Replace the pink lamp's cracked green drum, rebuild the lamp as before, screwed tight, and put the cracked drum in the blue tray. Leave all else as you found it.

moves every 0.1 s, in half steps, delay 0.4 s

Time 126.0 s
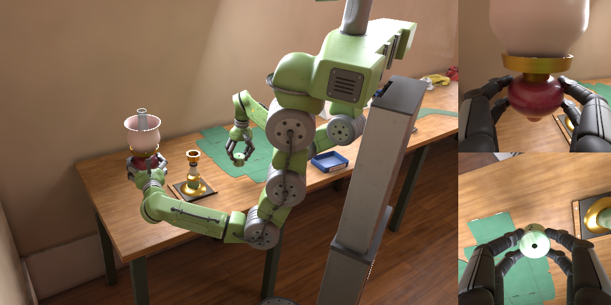C532 R527714592500600499405499469030t519477645i518523646m482523646r482477646e583670541 L442681520469500595595500531071t519545647i518457646m482459647r482543647e537683447

R608496564503508499500e524490515 L547496557502516501500i509535492m511533492r512464491
R615498548501508498500 L549496558500516500500i509535492m511533492r512464491
R620500534501508498500 L547496557500518500500i509535492m511533492r512464491
R623502516501508498500 L549498558500518500500i509535492m511533492r512464491
R626502497501508498500 L548494559500516500500i509535492m511533492r512464491
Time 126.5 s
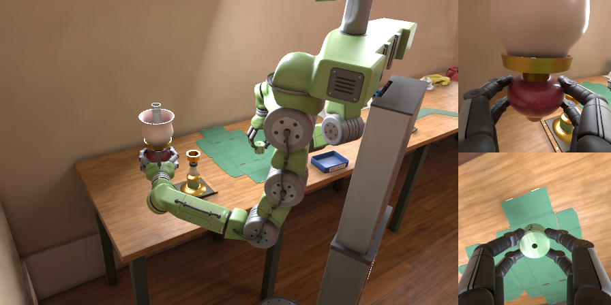C532 R551713615500600500403500476030t519477645i518523646m482523646r482477646e587668548 L452681533481500598598500519071t519545647i518457646m482459647r482543647e537683448

R622506474501506498500 L546494558500516500500i509535492m511533492r512464491
R618508461501506498500 L547496557500518500500i509535492m511533492r512464491
R620510466 L547496557500518500500i509535492m511533492r512464491e482504522
R622512483501504498500e516500488 L545496556502516501500i509535492m511533492r512464491
R621512508e517494518 L538502547500514500500i509535492m511533492r512464491
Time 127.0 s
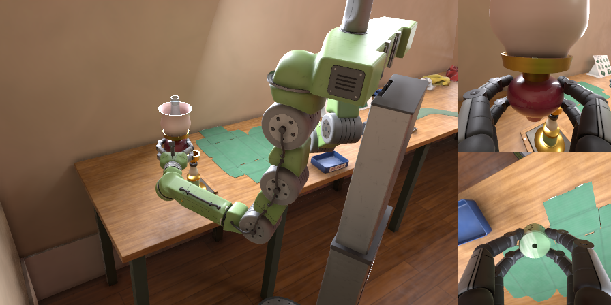C532 R584714620500600500402499483030t519477645i518523646m482523645r482477646e595667547 L465681551496500600600500504071t519545647i518457646m482459647r482543647e536682450

R617510531e525490547 L529506536500510500500i509535492m511533492r512464491
R614510549499498497500e534488568 L516510517500506500500i509535492m511533492r512464491
R609508556 L505510503i509535492m511533492r512464491
R590504548501498498500 L502508496i509535492m511533492r512464491
R565502535 L501504494i509535492m511533492r512464491
